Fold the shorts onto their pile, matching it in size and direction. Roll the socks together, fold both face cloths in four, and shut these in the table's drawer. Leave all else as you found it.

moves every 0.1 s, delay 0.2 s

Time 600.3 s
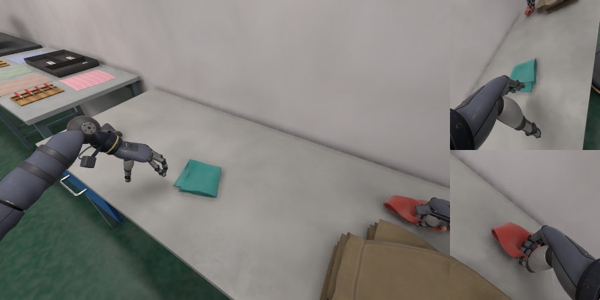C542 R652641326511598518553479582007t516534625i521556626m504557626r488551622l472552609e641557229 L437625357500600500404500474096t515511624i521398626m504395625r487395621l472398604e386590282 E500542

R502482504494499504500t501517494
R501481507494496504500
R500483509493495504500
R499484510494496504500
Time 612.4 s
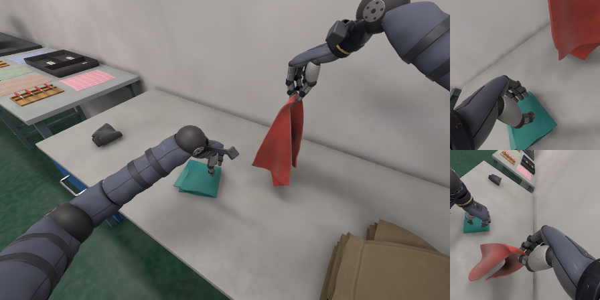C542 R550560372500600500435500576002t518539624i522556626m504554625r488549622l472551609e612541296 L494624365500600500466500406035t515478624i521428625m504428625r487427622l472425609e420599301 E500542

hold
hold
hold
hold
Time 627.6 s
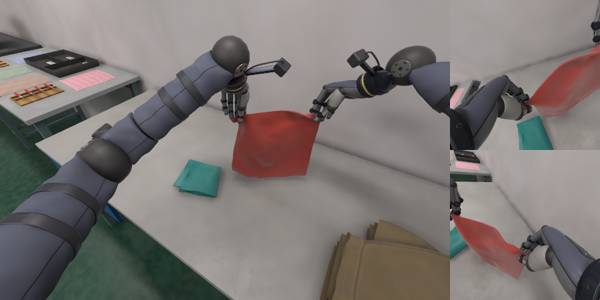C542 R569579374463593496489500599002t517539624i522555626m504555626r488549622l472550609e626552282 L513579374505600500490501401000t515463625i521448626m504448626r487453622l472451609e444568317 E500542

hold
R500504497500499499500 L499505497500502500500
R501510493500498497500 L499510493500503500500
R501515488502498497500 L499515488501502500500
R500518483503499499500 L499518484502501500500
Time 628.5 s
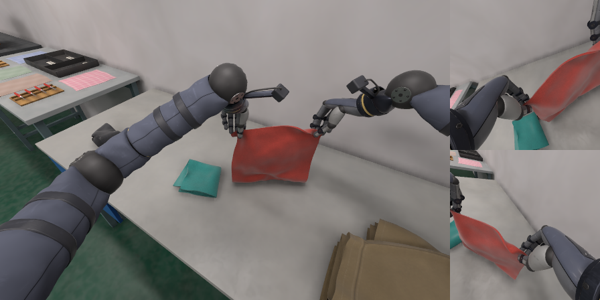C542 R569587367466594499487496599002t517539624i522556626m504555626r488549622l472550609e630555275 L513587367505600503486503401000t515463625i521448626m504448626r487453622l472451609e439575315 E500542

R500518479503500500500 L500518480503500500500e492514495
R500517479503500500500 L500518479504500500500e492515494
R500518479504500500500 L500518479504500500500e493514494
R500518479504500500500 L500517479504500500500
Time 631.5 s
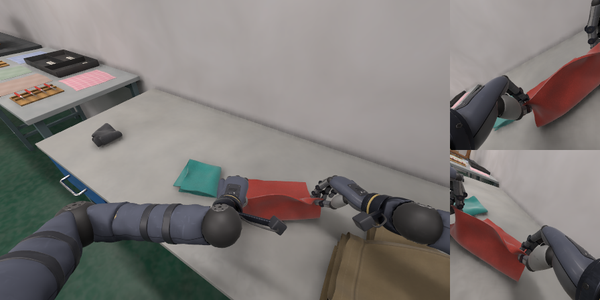C542 R569622333469591527483467593001t517539624i522556626m504555626r488549622l472550609e640559242 L513622333510594532484533407000t515463625i521447626m504447626r487453622l472451609e424600301 E500542

hold
hold
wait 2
R500498503499500500500 L500497504499500500500
R500497506497501500500 L500494509498500500500
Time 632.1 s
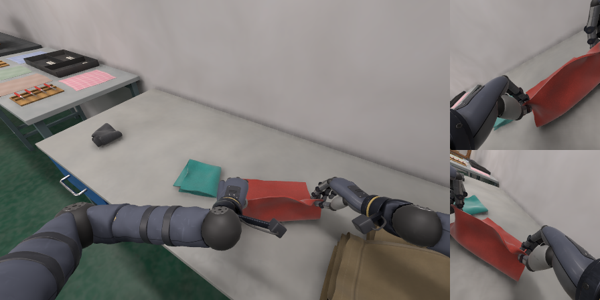C542 R569623332470591527483466593001t517539624i522556626m504556626r488549622l472550609e640559242 L513623332510594532483533407000t515463625i521447626m504447626r487453622l472451609e424600301 E500542

R501497510495502500500 L500492515496500500500
R501498513494502499500 L500492519494500501500e501487508
R500499515493502499500 L500494522493500501500
R500500516492501499500 L501498523493500501500
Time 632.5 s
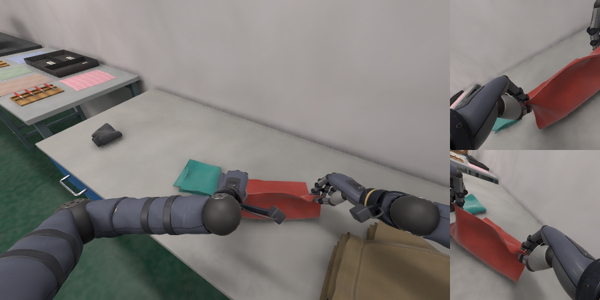C542 R570622335470593523485472595001t517539624i522556626m504555626r488549622l472550609e640560244 L513621337510596527483529406000t515463625i521447626m504447626r487453622l472451609e424598303 E500542

R500503517492501499500 L501503522493500501500
R500506518493501498500 L500506521493500501500
R500508517493500498500 L500509521493500501500
R500509517493500498500 L501510521494500500500
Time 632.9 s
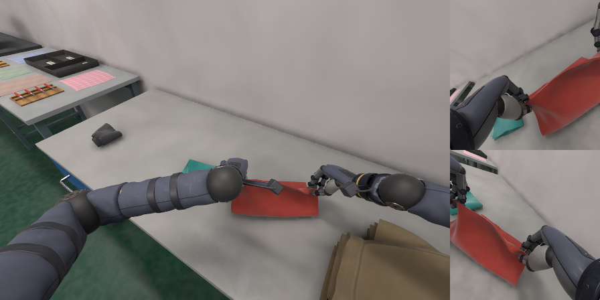C542 R570623341472595513486482597001t517539624i522556626m504555626r488549622l472550609e639562252 L514621345508598518483519403000t515463625i521448626m504447626r487453622l472451609e426594305 E500542

R501510517493500498500 L501511520494500500500
R501511516492500498500e492500523 L501512519493500501500
R500511515492500498500 L500514518493500501500
R500512514493500497500 L501515517493500500500e508497503
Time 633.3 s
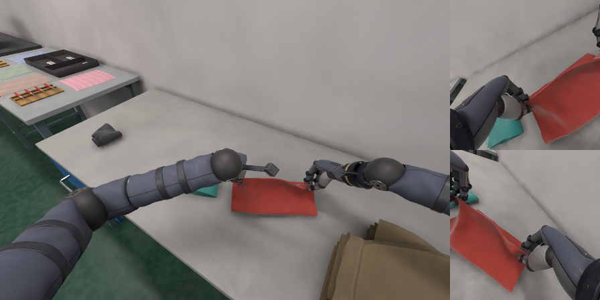C542 R570628349475597501485495599001t517539624i522556626m504555626r488549622l472550609e636564262 L514626355507600506483507402000t515463625i521448626m504447626r487453622l472451609e428593306 E500542

R500514513492500497500 L501516516493500500500e509497503
R500514513492501497500 L500516515493500501500e510499502
R501515514492500497500 L500517514494500501500e510500502
R501515513492500497500 L500517513495500500500
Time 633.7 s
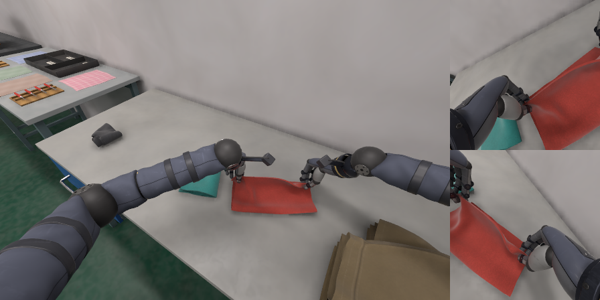C542 R570633354478597490485506599001t517539624i522555626m504555626r488549622l472550609e631564272 L514632361506600496482497402000t515463625i521448626m504448626r487453622l472451609e432592308 E500542

R500512510494500497500 L500514509496500500500
R499508506496500498500 L499510506497500500500
R500504502498500499500
hold
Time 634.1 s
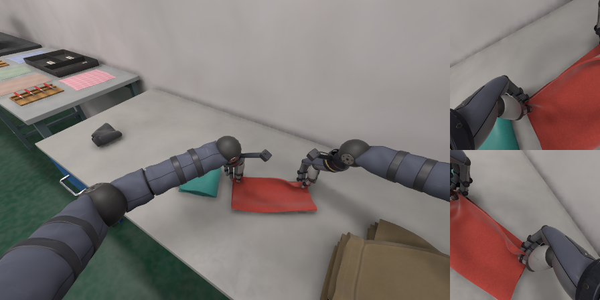C542 R571639359482596479486518597001t517539624i522555626m504555626r488549622l472550609e626566281 L514639366505599487482488402000t515463625i521448626m504448626r487453622l472451609e437592308 E500542

R500500500500500500500
L500500500
hold
Rt500515495 Lt502481493
R500499502501500500500t499507497i499497498m500501499r499506501l499506501 L500500501500499500500t501489496i499504498m500499499r500493501l498493502
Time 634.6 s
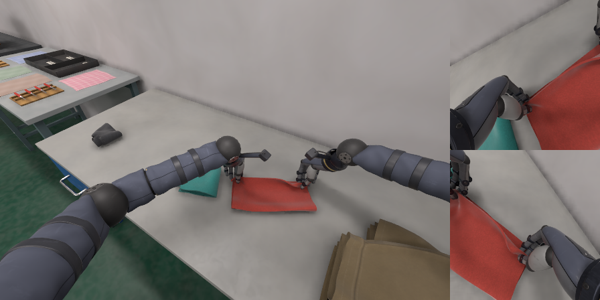C542 R571640360483596477486521597001t517539624i522555626m504555626r488549622l472550609e625567283 L514640367505599486482487402000t515463625i521448626m504448626r487453622l472451609e437593309 E500542

R500499504503500500500t498492500i499510500m500512500r499515501l498516501 L500500503501499500500t501506499i500488501m500486500r499483501l497483502
R500500507506501498500t498481500i500519500m501514499r500524500l500523500 L500500505502500500500t500517499i500478499m500481500r499477500l499478501
R499500509507501496500t499479501i500519500m501516500r501518499 L500500506502500500500t501521500i500477500m500484500r500479499l502479499
R497500511508501496500i500511500m500511500l501510499 L500500506503500501500t500514500i500486499m500489500r501487499
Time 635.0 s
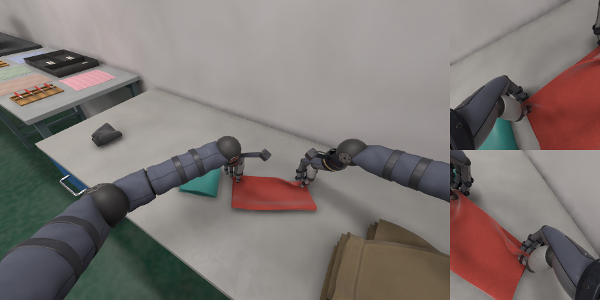C542 R571640362483597480486517597011t516536624i521561625m504562625r487559623l470561610e625567282 L514640368505599487483488402008t515464624i521442626m504440626r487441623l470440611e438593309 E500542

R498500512509502495500t500495500r500505500l501506499 L501499506505500501500i500496500l502493499
R499500512509502495500 L501498506505500501500
R499500512508502496500 L500497505505500501500
R499500513505501496500 L500495506505500501500
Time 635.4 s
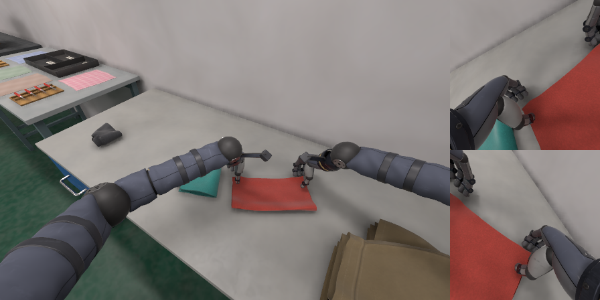C542 R570640367490599493489506599042t515518624i521576626m504575625r488574622l472576609e624568283 L515640371504600492483493402042t515482624i521424626m504425626r487425622l473423609e439592309 E500542

R499498514502500495500 L500492505504500501500
R499492514501497495500 L498487503503502502500
R498486511500494496500 L495482500501504502500
R496478503500491497500e499486504 L490477495500506501500
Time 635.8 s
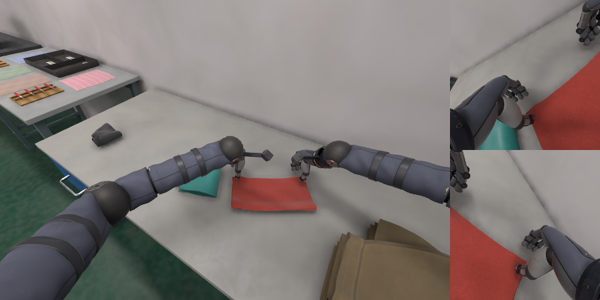C542 R570640373496600499490500600043t515518624i521576626m504576625r487575622l472578609e621569287 L515638374503600498483499401042t515482624i521425626m504425626r487424622l473422609e439592309 E500542

R494474496500489499500 L487475492500508501500
R496482496501492500500 L490484494
R498494498
hold
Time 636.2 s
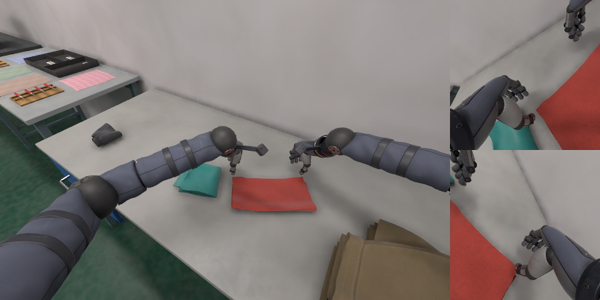C542 R569631375500600500476500597042t515518624i521576626m504576625r487575622l472578609e621564288 L510628372500600500473500404042t515482624i521425626m504425626r487424622l473422609e433588310 E500542

R501500501
hold
hold
L499499499
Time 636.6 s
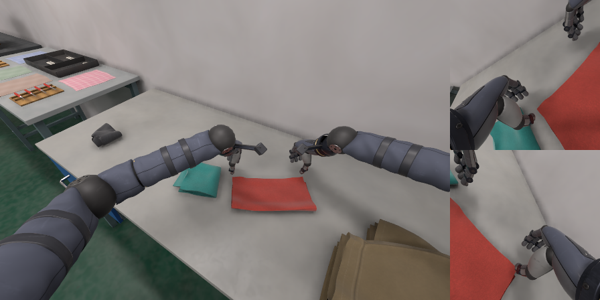C542 R568630374500600500475500597042t515518624i521576626m504576625r487575622l472578609e621564287 L510628371500600499473499404042t515482624i521425626m504425626r487424622l473422609e432588310 E500542

R500499500
hold
hold
hold
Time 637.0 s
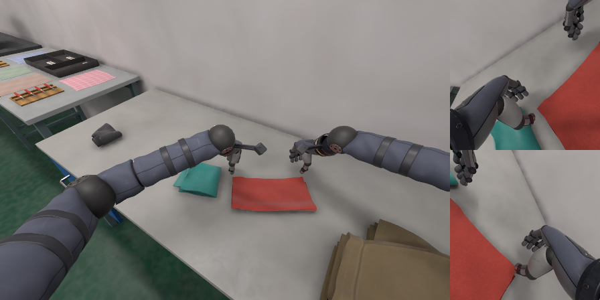C542 R568630374500600500475500597042t515518624i521576626m504576625r487575622l472578609e621564287 L510627371500600499473499404042t515482624i521425626m504425626r487424622l473422609e432587310 E500542

R496499498499497500500r500501500 L497498499500502500500
R492499496499493500500 L493496498500503500500
R488498495500489500500 L488495498501504499500
R485498494500486500500 L485494497501505499500
R483498493499484499500 L483493495500505500500e480494497
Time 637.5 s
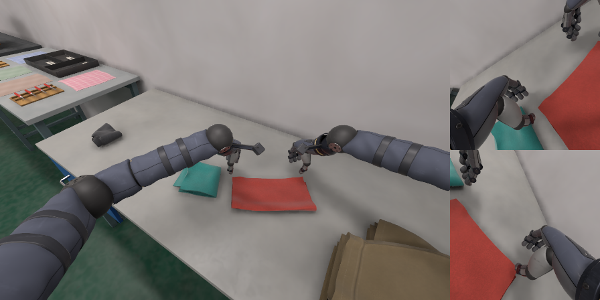C542 R567630373500600499470501596043t515518624i521576626m504576625r487576622l472578609e621564288 L508627371500600499471499404042t515482624i521425626m504425626r487424622l473422609e430587310 E500542

R482499493499484499500 L483493495500505500500
R481499493500484500500 L482494496500506500500
R480500493500484500500 L482495495499506500500
R480500493499485500500 L481495495500505500500
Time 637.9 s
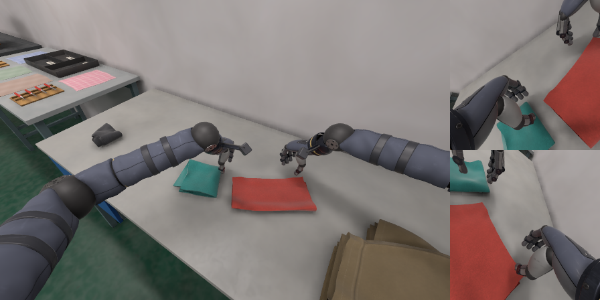C542 R560629371501600498449502586043t515518624i521576626m504576625r487576622l472578609e620564289 L501624369500600501464501407042t515482624i521425626m504425626r487424622l473422609e421586308 E500542

R480499493499485500500 L480496495500505500500
R479499493499484500500 L480497494500506500500
R478500493499485499500e490500510 L480498494500506500500
R477500493499485499500e488499512 L479499494500506500500
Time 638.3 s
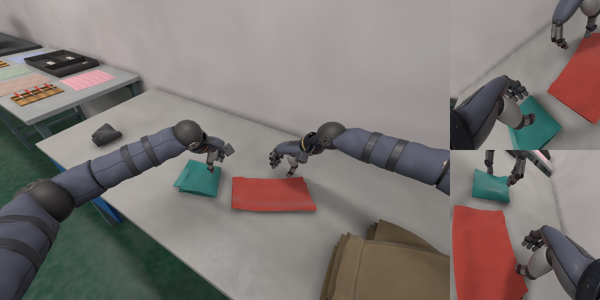C542 R551629368502600498430502571043t515518624i521576626m504576625r487576622l472578609e617565292 L493622367500600501456501410042t515482624i521425626m504425626r487424622l473422609e412585305 E500542

R478500493499484499500 L478500494500507500500
R477501492499484499500 L477500494499507500500
R475503493499485498500 L477500493499507500500
R474504493500485498500 L476500493500508500500
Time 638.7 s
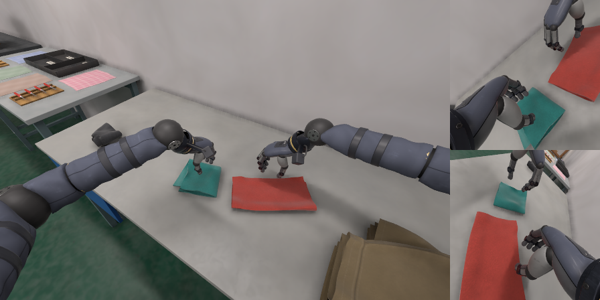C542 R542628365504600497417504555043t515518624i521576626m504576625r487576622l472578609e612565297 L485621365500600501448501414042t515482624i521425626m504425626r487424622l473422609e403584300 E500542

R473505493500485498500 L475500493500508500500e479493485
R473505493499485498500 L474500492500508500500e479491485
R473506493499485498500 L474500492500508500500
R472507494499485498500 L473500492500508500500
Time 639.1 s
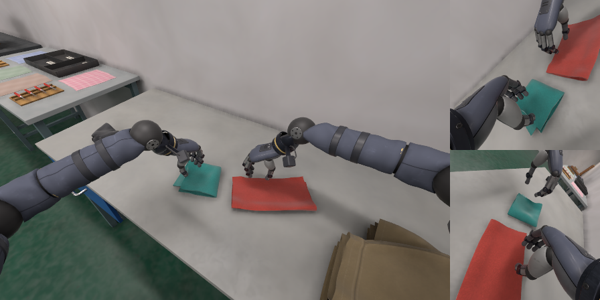C542 R530630361507600498405508531043t515518624i521576626m504576625r487576622l472578609e605567302 L473621361500600501437501422042t515482624i521425626m504425626r487424622l473422609e394582294 E500542

R472507494499485498500 L474500492500508500500
R477505495500488498500 L479501493500506500500
R484503496500492499500 L485500495499504500500
R493502498500496500500e493499503
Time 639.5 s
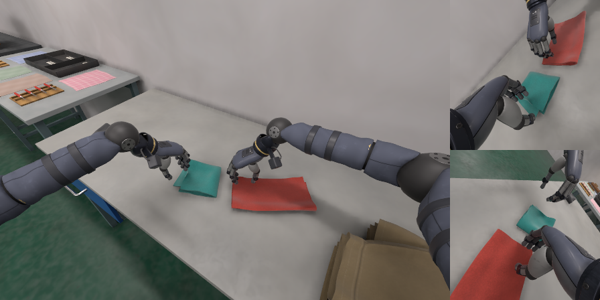C542 R517633358511599499401511507043t515518624i521576626m504576625r487576622l472578609e594570308 L461621358500600501428501431042t515482624i521425626m504425626r487424622l473422609e386580287 E500542

L499500500
L501500500500500500500
hold
hold
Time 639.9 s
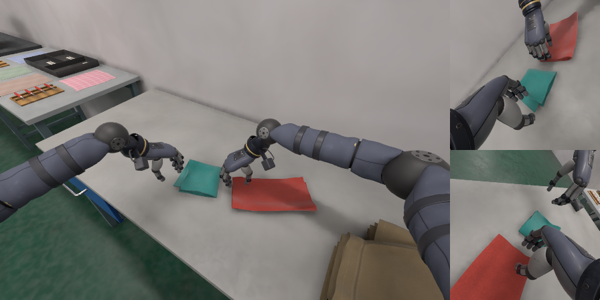C542 R513634358512599500401512500042t515518624i521576626m504576625r487576622l472578609e590570310 L457622357500600500426501433042t515482624i521425626m504425626r487424622l473422609e383579284 E500542

hold
hold
L500500500
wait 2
R500508500
R500517499500501500500
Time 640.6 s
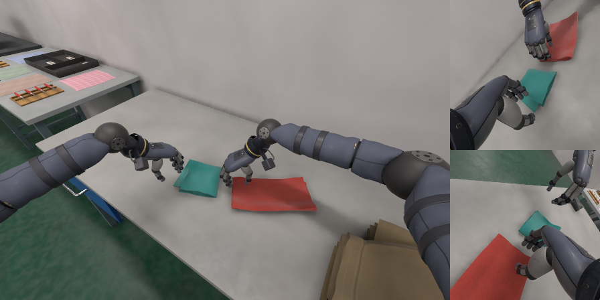C542 R513635358512599500401512500042t515518624i521576626m504576625r487576622l472578609e590570310 L457622357501600500426501433042t515482624i521425626m504425626r487424622l473422609e383579284 E500542

R500519499
R500517499500501500500
R500510499
hold
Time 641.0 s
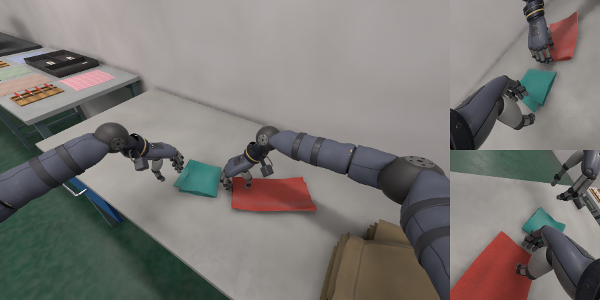C542 R513641357512599499401512501042t515518624i521576626m504576625r487576622l472578609e589573309 L457622357500600500426501433042t515482624i521425626m504425626r487424622l473422609e383579284 E500542

hold
hold
R500502500
R500504500
R500504500
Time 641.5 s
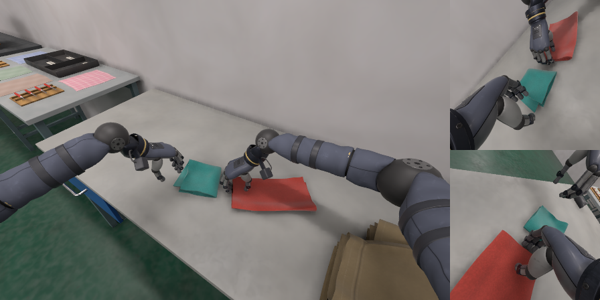C542 R513643357512599499401512501042t515518624i521576626m504576625r487576622l472578609e589575309 L457622357500600500426501433042t515482624i521425626m504425626r487424622l473422609e383579284 E500542

R501504500
R501505499
Rt500499500i500501500
hold
R502505500i500502500
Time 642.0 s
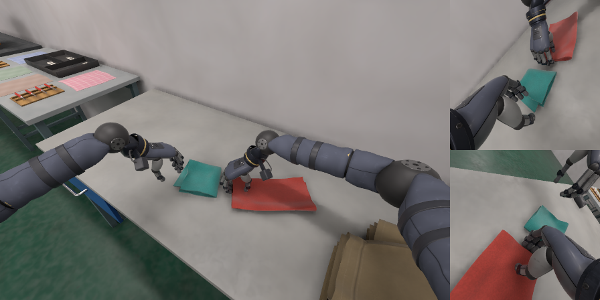C542 R513644358512599499401512502042t515518624i521575625m504576625r487576622l472578609e589576309 L457621357501600500426501433042t515482624i521425626m504425626r487424622l473422609e383579284 E500542

L500500500
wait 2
Rt500504500i500498500m500496500r500495500l500495500
R503505500t500505500i500497500r500494500l500494500
R505505500m500495500r500494500l500494500
R508505499t500505500m500495500r500494500l500494500
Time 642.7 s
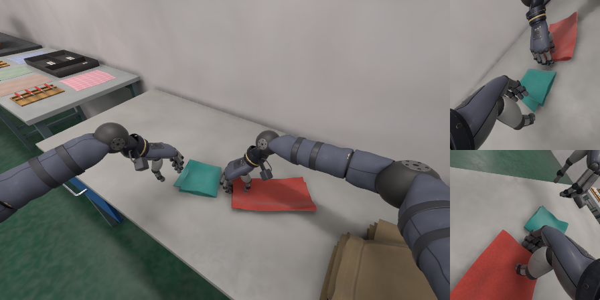C542 R513644358511599500401511501041t515519624i521575625m504574625r487574622l472575609e589576309 L457621357501600500426501433042t515482624i521425626m504425626r487424622l473422609e383579284 E500542

R508505499t500504500i500496500m500495500r500494500l500495500
R508504500t500504500m500495500r500494500l501495500
R508504500t500504500m500495500r500494500l501495500
R508504500t500503500i500497500m500495500r500494500l500495500
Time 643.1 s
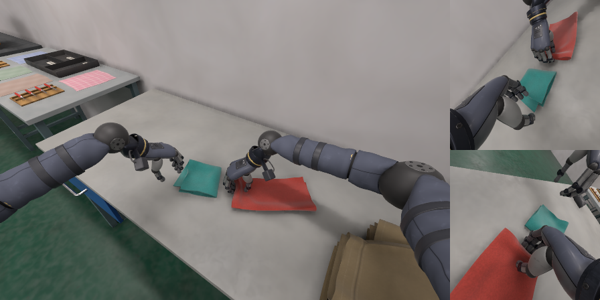C542 R515644357511599500401511502031t515524624i521573625m504568625r487567622l472568609e590576309 L457622357501600500426501433042t515482624i521425626m504425626r487424622l473422609e383579284 E500542

R507504500t500503500m500495500r500494500l500495500
R506504499t500502500i500497500m500495500r500494499l500495500
R505504499t500502501i500497501m500495500r500494499l500495500
Rt500502501i500497501m500495500r500494500l500495500
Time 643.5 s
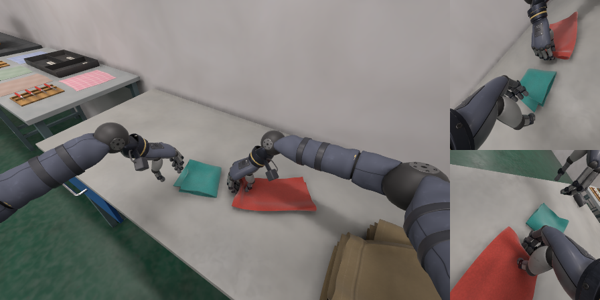C542 R517644357512599500401512501020t515531624i521569625m504562625r487559622l472561609e592576308 L457621357501600500426501433042t515482624i521425626m504425626r487424622l473422609e383579284 E500542

R503505500t500502501i500496501m500495500r500495500l500495500
R503506500500500499500t500504500i500494500m500494500r500495500l500495500
Rt500506500i500493500m500494500r500494500l500495500
Rt500507500i500492500m500493499l500495500
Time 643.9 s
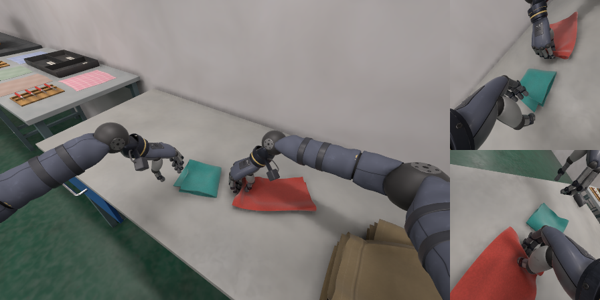C542 R518644357512599500401512501015t515532625i521566626m504558626r487553622l472556609e592576308 L457621357501600500426501433042t515482624i521425626m504425626r487424622l473422609e383579284 E500542

Rt500502499i500493499m500492498
Ri500491499m501497498
Ri500491499
Ri500492499
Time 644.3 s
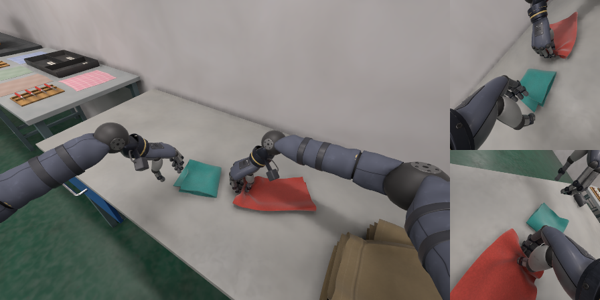C542 R518644358512599500401512501010t515532625i521559626m503554627r487548623l472550609e592576308 L457621357501600501426501433042t515482624i521425626m504425626r487424622l473422609e383579284 E500542

R503503500500500501500i500491498
R503500500500500502500t500509498i499494498m500497499
R504495500500500503500t501516496i499492497m500495498
R504490500500500503500t502522493i499489495m500493497
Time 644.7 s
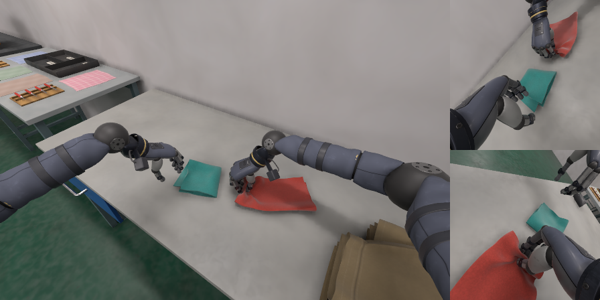C542 R518644357512599500401511501010t515530625i522554627m504554626r487548622l472549609e592576308 L457622357501600500426501433042t515482624i521425626m504425626r487424622l473422609e383579284 E500542

R504487500500500504500t502522493i499488495
R505487500500500505500
R506488500499500505500
R506488499499500504500
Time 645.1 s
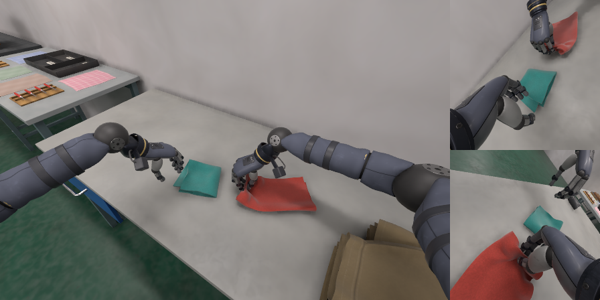C542 R519640357507600500400507501007t515533625i522554626m504554626r487548622l472549609e595575306 L457621356501600500426501433042t515482624i521425626m504425626r487424622l473422609e383579284 E500542

R507488499500500504500m501492496
R507489499500500504500
R507492500500500503500
R505495500500500503500
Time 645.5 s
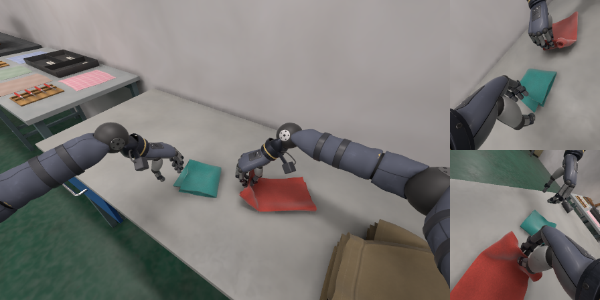C542 R522635357500600500400500501006t515533625i522555626m504554627r487548622l472549609e600575304 L457621356501600500426501433042t515482624i521425626m504425626r487424622l473422609e383579284 E500542

R503498500
R501499500
hold
hold
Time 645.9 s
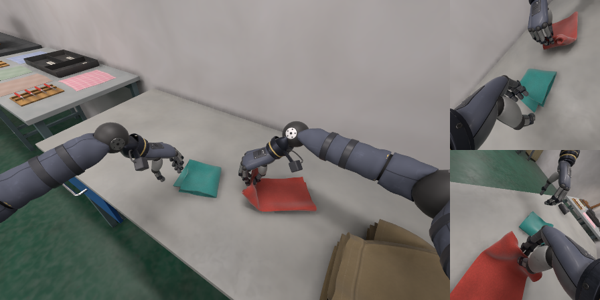C542 R524632357496600500400496501006t515533625i522555626m504554627r487548622l472549609e602575302 L457622356500600500426501433042t515482624i521425626m504425626r487424622l473422609e383579284 E500542

R502497500500500501500
R504493500500500503500
R507490499500500504500
R510487499500500505500
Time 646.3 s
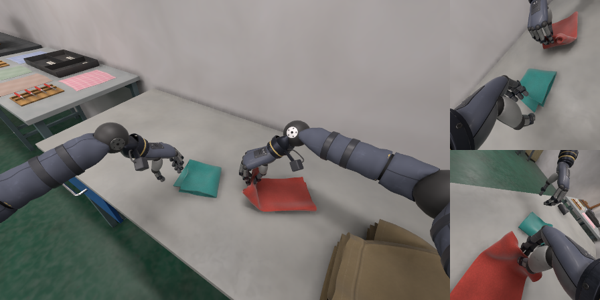C542 R524631357496600500400496501006t515533625i522555626m504554627r487548622l472549609e602575302 L457622356501600500426501433042t515482624i521425626m504425626r487424622l473422609e383579284 E500542

R512487499500500506500
R512488499500500506500e513496491
R514489499500500506500e512498491
R515490500500500507500e512502489
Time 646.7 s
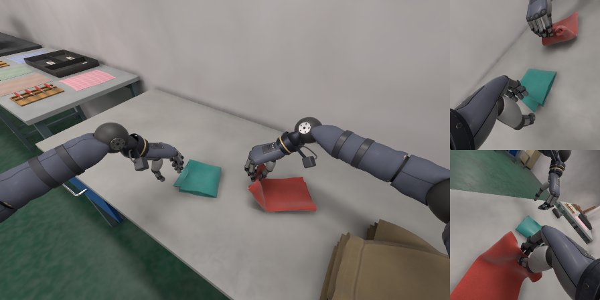C542 R528626357487599500401487501006t515533625i522555626m504554627r487548622l472549609e607575299 L457622356501600500426501433042t515482624i521425626m504425626r487424622l473422609e383579284 E500542

R515492499500500507500
R516493499500500506500
R517494499500499506500
R517496499500499506500
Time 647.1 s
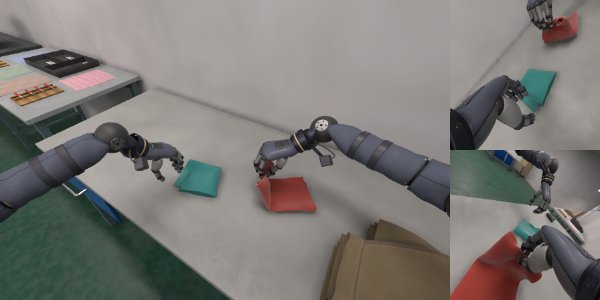C542 R534622357479598501402479501006t515534625i522555626m504554627r487548622l472549609e612575295 L457621356501600500426501433042t515482624i521425626m504425626r487424622l473422609e383579284 E500542

R517498499500499506500
R518499500500500506500
R518501500499500506500
R518502499499500506500
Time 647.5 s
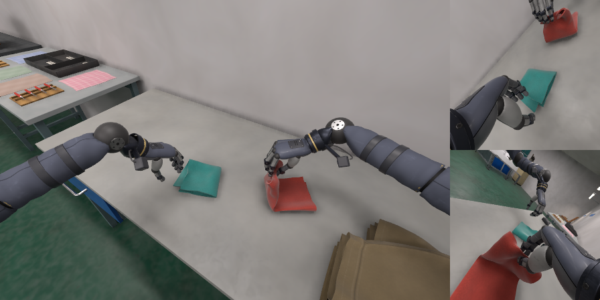C542 R542620356469595501405469500006t516534624i522555626m504554627r487548622l472549609e616577290 L457621356501600500426501433042t515482624i521425626m504425626r487424622l473422609e383579284 E500542

R517504499500500506500
R516505499500500506500
R513504500500500505500
R509504500500500503500
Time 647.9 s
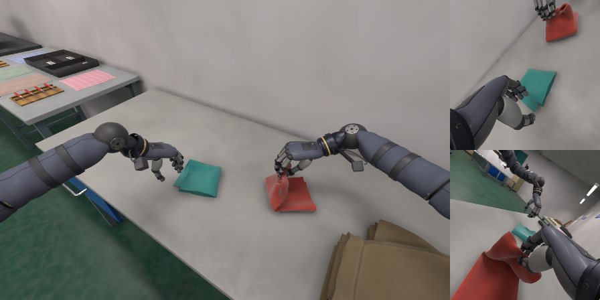C542 R549621356460592500408460500006t516534624i522555626m504554627r487548622l472549609e618579287 L457621356501600500426501433042t515482624i521425626m504425626r487424622l473422609e383579284 E500542

hold
hold
hold
R500500500
